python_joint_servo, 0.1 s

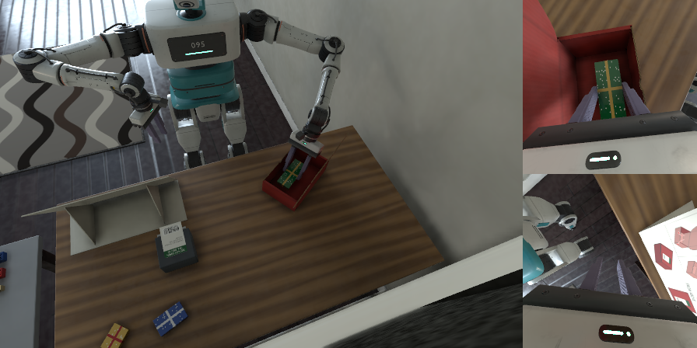R joints 109 63 -108 137 96 -79 17, 309 -212 153, 0 7 -100, 82 -57 -4, 36. L joints 74 63 -91 94 93 -49 -25, 535 282 48, 30 -36 -88, -77 -63 0, 58. Torso joints 355. Base. Camera 1098 -35 1042, -50 16 -85, 25 97 3
right.servo_j([1.906, 1.102, -1.889, 2.399, 1.680, -1.379, 0.298])
right.gripper.move(0.036)
left.servo_j([1.298, 1.104, -1.596, 1.633, 1.632, -0.860, -0.435])
left.gripper.move(0.058)
torso.move(0.355)
base.move(0.000, 0.000, 0.000)

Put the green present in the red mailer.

right.servo_j([1.905, 1.103, -1.890, 2.399, 1.678, -1.378, 0.297])
left.servo_j([1.275, 1.087, -1.632, 1.606, 1.629, -0.801, -0.451])
left.gripper.move(0.056)
